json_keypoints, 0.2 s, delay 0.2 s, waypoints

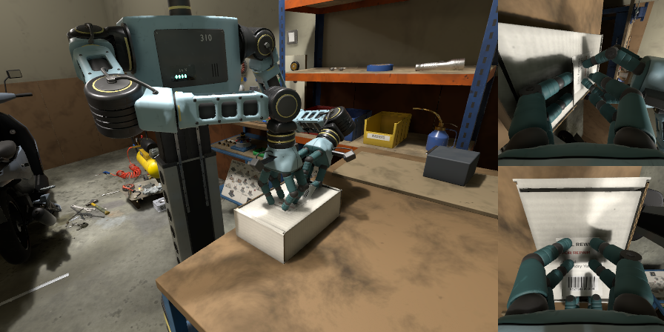R 435 50 939, 2 1 -100, -97 -23 -2, 24, tips 19 -20 131, 19 20 131, -19 19 131, -19 -19 131. L 414 120 954, 21 -84 -50, 12 -49 86, 25, tips 19 23 131, 19 -18 130, -19 -21 131, -19 21 131. Base. Camera 867 -290 1257, -79 47 -39, 53 85 -6
{"right": {"points": [432.7, 48.9, 1059.1, 456.2, 55.2, 939.6, 413.3, 45.1, 938.8], "thumb": [18.8, -20.0, 131.0], "index": [18.6, 20.3, 131.3], "middle": [-18.6, 19.3, 131.0], "ring": [-18.6, -19.1, 131.2]}, "left": {"points": [388.7, 220.7, 1014.0, 417.0, 109.1, 973.3, 411.6, 131.3, 934.1], "thumb": [18.6, 23.2, 131.0], "index": [18.6, -18.3, 129.7], "middle": [-18.6, -20.9, 131.1], "ring": [-18.6, 20.6, 131.2]}, "base": [0.0, 0.0, 0.000]}

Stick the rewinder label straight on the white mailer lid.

{"right": {"points": [434.1, 49.1, 1051.9, 456.0, 53.7, 931.9, 412.6, 43.1, 931.9], "thumb": [17.8, -21.0, 132.0], "index": [18.6, 19.8, 131.3], "middle": [-18.6, 19.8, 131.5], "ring": [-18.6, -24.1, 133.2]}, "left": {"points": [390.4, 223.3, 1012.1, 417.8, 108.7, 976.0, 411.5, 136.0, 927.8], "thumb": [18.6, 22.3, 130.3], "index": [18.6, -29.2, 132.2], "middle": [-18.6, -21.3, 131.6], "ring": [-18.6, 21.5, 131.3]}, "base": [-0.2, 0.5, 0.000]}
